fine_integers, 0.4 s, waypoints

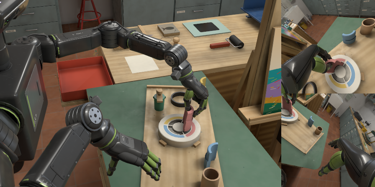R 381 -240 212, 0 0 -100, 100 0 0, 96, tips 15 -12 123, 21 106 124, 4 106 125, -13 107 122, -28 104 102. L 616 108 113, -16 -10 -98, -94 31 13, 4, tips 15 -36 124, 23 -56 126, 5 -55 125, -10 -43 56, -22 -42 51. Base. Camera 362 -829 884, 6 81 -58, 100 -7 0
38080,-24041,21224,-22201,-22197,24,9600,1493,-1203,12306,2112,10564,12424,394,10632,12532,-1255,10668,12163,-2816,10436,10223,61614,10827,11291,17472,-23785,-266,449,1492,-3569,12401,2324,-5584,12574,465,-5451,12500,-992,-4291,5616,-2190,-4176,5055,0,0,0

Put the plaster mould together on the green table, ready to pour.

38075,-24047,21230,-22207,-22202,36,9600,1492,-1200,12307,2112,10562,12425,393,10631,12533,-1256,10666,12164,-2816,10434,10224,61764,11474,10983,18514,-23055,-173,0,1552,-5567,11658,2095,-4378,12075,491,-4386,11932,-1002,-4313,5613,-2155,-4178,5045,-17,7,0
